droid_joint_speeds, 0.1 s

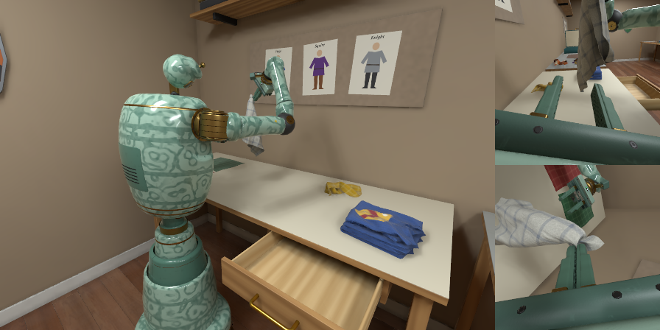R joints 89 22 -27 93 137 -129 -56, 498 -79 1300, 19 71 -68, 9 68 73, 1. L joints 37 16 -4 84 143 -103 -51, 519 116 1077, 1 -100 9, -96 -4 -28, 40. Torso joints 332. Base. Camera -503 -886 1320, 72 63 -29, 65 -76 -1

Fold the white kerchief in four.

[0.04, -0.07, 0.01, -0.09, 0.14, -0.25, -0.55, 1.00, 0.06, 0.13, -0.11, 0.06, 0.00, 0.08, 0.36, 0.64, 0.000, 0.000, 0.000, 0.00]
